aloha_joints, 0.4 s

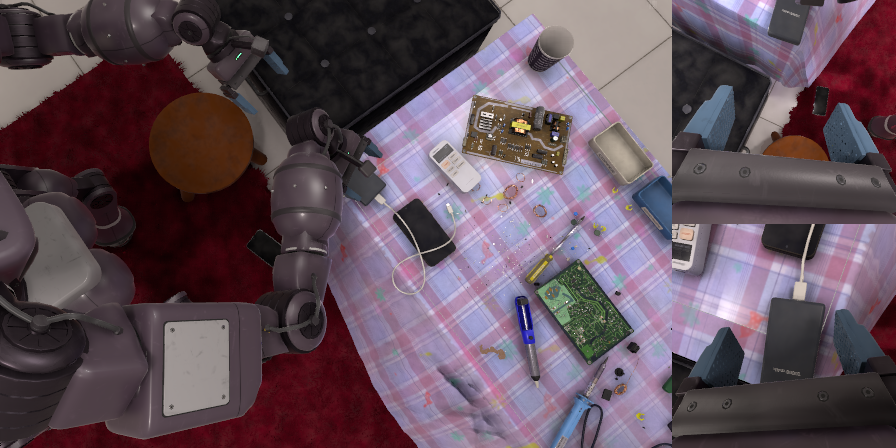R joints 76 37 -47 84 3 -99 -65, 748 -206 66, 30 -58 -75, -89 -45 -1, 90. L joints 58 27 -18 105 50 -67 143, 681 31 151, 21 -68 -70, -95 -30 1, 90. Torso joints 13. Camera 563 -362 1058, 8 10 -99, 80 -59 0
[1.014, 0.478, -0.316, 1.834, 0.874, -1.174, 2.502, 0.95, 1.323, 0.647, -0.812, 1.460, 0.051, -1.735, -1.131, 0.96, 0.013]

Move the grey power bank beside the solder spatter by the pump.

[1.014, 0.478, -0.316, 1.834, 0.874, -1.174, 2.501, 0.95, 1.346, 0.562, -0.741, 1.359, 0.060, -1.851, -1.006, 0.96, 0.013]
